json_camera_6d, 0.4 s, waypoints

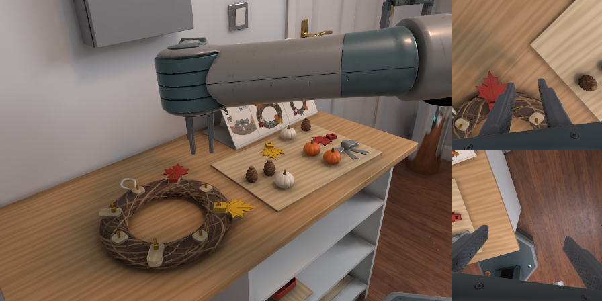R 566 -347 1179, 5 87 48, 96 -17 20, 128. L -64 -7 998, 4 87 49, 100 -5 1, 38. Base. Camera 576, -5 -87 -49
{"right": {"position": [0.566, -0.347, 1.179], "rotation": [-0.257, -0.454, 0.853, 0.965, -0.168, 0.202], "gripper": 0.128}, "left": {"position": [-0.064, -0.007, 0.998], "rotation": [-0.032, -0.487, 0.873, 0.999, -0.051, 0.008], "gripper": 0.038}, "base": [0.000, 0.000, 0.000]}

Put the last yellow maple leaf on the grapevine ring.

{"right": {"position": [0.566, -0.347, 1.179], "rotation": [-0.257, -0.454, 0.853, 0.965, -0.167, 0.202], "gripper": 0.128}, "left": {"position": [0.079, -0.068, 1.095], "rotation": [-0.099, -0.481, 0.871, 0.994, -0.089, 0.063], "gripper": 0.038}, "base": [0.000, 0.000, 0.000]}
